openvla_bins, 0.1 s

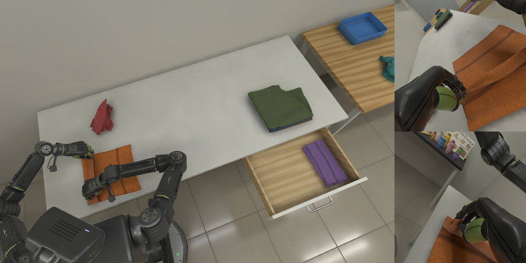R -511 318 1188, -21 50 84, -93 18 -33, 0, tips 14 52 118, 24 61 126, 3 61 126, -12 54 122, -27 54 109. L -580 136 1277, 10 41 91, -95 32 -4, 0, tips 19 -48 121, 21 -61 127, 5 -55 125, -12 -51 122, -28 -53 110. Base. Camera 2066, -2 -43 -90

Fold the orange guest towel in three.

133 128 133 127 122 132 0 128 128 128 128 128 128 128 128 128 128 128 128 128 128 128 133 129 133 129 129 128 0 128 128 128 128 128 128 128 128 128 128 128 128 128 128 128 128 128 128
